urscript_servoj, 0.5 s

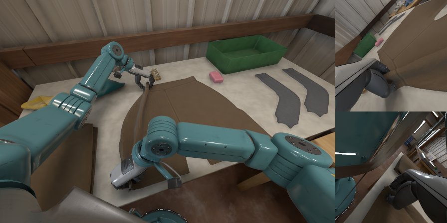R joints 77 -5 -89 105 79 -65 -22, 233 157 15, 0 0 -100, -61 79 0, 5, tips 16 43 119, 20 62 123, 4 64 123. L joints 63 30 -18 60 64 -83 -52, 645 317 15, 0 0 -100, -61 79 0, 6, tips 18 -43 119, 21 -62 123, 4 -67 123. Torso joints 208. Base. Head 20 50. Camera 184 26 456, 60 22 -77, 34 -94 0
servoj([1.3375, -0.0809, -1.5477, 1.8384, 1.3749, -1.1391, -0.3832]) # right
rq_move(241) # right
set_thumb([0.016, 0.043, 0.119]) # right
set_index([0.020, 0.062, 0.123]) # right
set_middle([0.004, 0.064, 0.123]) # right
servoj([1.0987, 0.5290, -0.3065, 1.0411, 1.1114, -1.4447, -0.9032]) # left
rq_move(239) # left
set_thumb([0.018, -0.043, 0.119]) # left
set_index([0.021, -0.062, 0.123]) # left
set_middle([0.004, -0.067, 0.123]) # left
set_torso([0.208])
set_base([0.000, 0.000, 0.0000])
set_head([0.3475, 0.8732])

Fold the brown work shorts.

servoj([1.3372, -0.0643, -1.5439, 1.8435, 1.3824, -1.1398, -0.3956]) # right
rq_move(144) # right
set_thumb([0.015, 0.016, 0.125]) # right
set_index([0.021, 0.076, 0.126]) # right
set_middle([0.004, 0.075, 0.125]) # right
servoj([1.1135, 0.5141, -0.3161, 1.0177, 1.1002, -1.4373, -0.9057]) # left
rq_move(134) # left
set_thumb([0.015, -0.014, 0.125]) # left
set_index([0.022, -0.078, 0.125]) # left
set_middle([0.004, -0.077, 0.126]) # left
set_base([0.000, 0.000, -0.0001])
